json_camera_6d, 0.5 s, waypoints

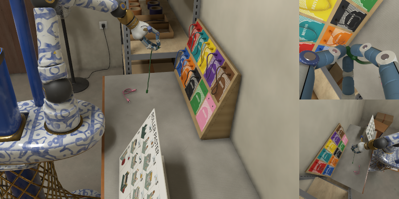R 29 -256 1430, 65 54 53, -73 63 26, 9, tips 0 -14 147, 12 4 147, -11 4 146. Base. Camera 963, -1 -82 -57
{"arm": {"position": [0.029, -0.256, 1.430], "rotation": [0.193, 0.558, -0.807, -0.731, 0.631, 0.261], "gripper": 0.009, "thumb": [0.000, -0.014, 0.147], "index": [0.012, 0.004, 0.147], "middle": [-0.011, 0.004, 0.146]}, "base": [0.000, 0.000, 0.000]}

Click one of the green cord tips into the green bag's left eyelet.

{"arm": {"position": [0.033, -0.253, 1.423], "rotation": [0.172, 0.560, -0.811, -0.729, 0.626, 0.277], "gripper": 0.000, "thumb": [0.000, -0.014, 0.146], "index": [0.003, 0.003, 0.143], "middle": [-0.001, 0.002, 0.142]}, "base": [0.000, 0.000, 0.000]}
